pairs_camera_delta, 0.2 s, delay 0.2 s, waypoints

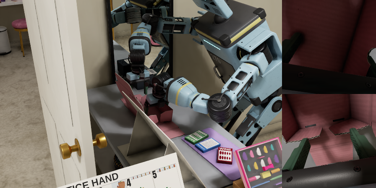R -14 -2 1800, 1 90 43, -89 21 -41, 75. L 71 94 1741, -12 74 66, 89 -21 41, 99. Base. Camera 875, -3 -90 -44

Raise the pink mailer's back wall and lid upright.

R: position x=+11 y=+11 z=+12 rotation rx=+0.6 ry=+0.5 rz=-1.0 grip=-7 | L: position x=+0 y=+14 z=+6 rotation rx=+0.9 ry=+1.5 rz=-2.4 grip=+1 | base forward=-1 left=+0 turn_left=+0.0
